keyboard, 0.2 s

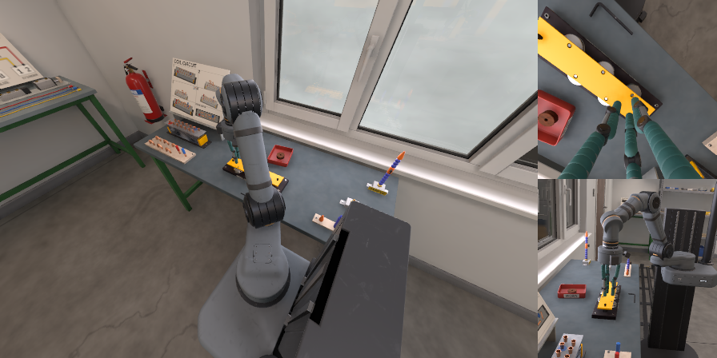R -142 585 639, 0 100 1, -61 0 -79, 24. Base. Head -59 49. Camera 670, 0 75 66, 100 0 0

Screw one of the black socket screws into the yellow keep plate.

> a8 r3 w6 q21
